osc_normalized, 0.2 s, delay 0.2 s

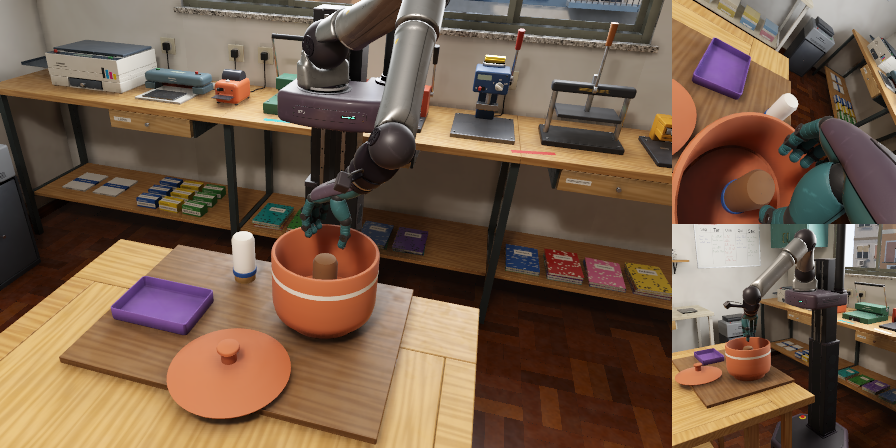R 508 137 211, 0 0 -100, -33 -94 0, 59, tips 15 11 124, 21 84 126, 4 84 125, -12 84 122, -28 85 110. Base. Camera 1334 357 717, -85 -21 -49, -26 97 4

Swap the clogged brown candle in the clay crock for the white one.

[-0.003, -0.004, -0.147, 0.007, 0.005, -0.525, -0.16, 0.000, 0.000, 0.000, 0.000, 0.000, 0.000, 0.000, -0.009, 0.000, 0.000, 0.000, 0.000, 0.000, 0.000, 0.000, 0.000, 0.000, 0.000]
